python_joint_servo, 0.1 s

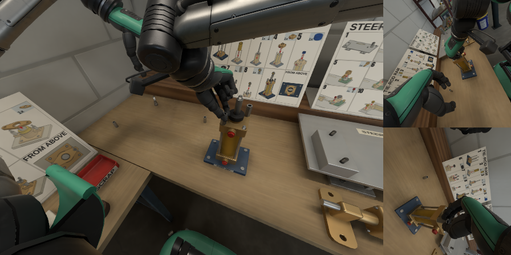R joints 130 -1 -95 97 83 -103 72, 412 79 1042, 2 -50 -87, 98 19 -8, 5, tips 12 37 123, 24 56 124, 5 57 125, -9 40 58, -21 40 53. L joints 132 77 -93 101 127 -87 -38, 436 290 1122, 1 0 -100, -35 94 -1, 40, tips 15 -20 125, 23 -74 125, 6 -75 126, -10 -41 66, -22 -39 60. Torso joints 206. Base. Head 24 36. Camera 153 36 1256, 63 33 -71, 40 -91 -7
right.servo_j([2.266, -0.026, -1.661, 1.701, 1.445, -1.793, 1.257])
right.gripper.move(0.005)
right.move_thumb(0.012, 0.037, 0.123)
right.move_index(0.024, 0.056, 0.124)
right.move_middle(0.005, 0.057, 0.125)
right.move_ring(-0.009, 0.040, 0.058)
right.move_little(-0.021, 0.040, 0.053)
left.servo_j([2.302, 1.349, -1.630, 1.767, 2.223, -1.514, -0.662])
left.gripper.move(0.040)
left.move_thumb(0.015, -0.020, 0.125)
left.move_index(0.023, -0.074, 0.125)
left.move_middle(0.006, -0.075, 0.126)
left.move_ring(-0.010, -0.041, 0.066)
left.move_little(-0.022, -0.039, 0.060)
torso.move(0.206)
base.move(0.000, 0.000, 0.000)
head.move(0.420, 0.630)

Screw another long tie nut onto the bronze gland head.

right.servo_j([2.248, -0.160, -1.699, 1.452, 1.570, -1.979, 1.490])
right.gripper.move(0.000)
right.move_thumb(0.015, 0.045, 0.120)
right.move_index(0.023, 0.053, 0.123)
right.move_middle(0.005, 0.053, 0.123)
left.servo_j([2.301, 1.350, -1.631, 1.770, 2.222, -1.511, -0.661])
left.move_thumb(0.015, -0.019, 0.125)
left.move_index(0.023, -0.074, 0.126)
left.move_little(-0.022, -0.039, 0.059)
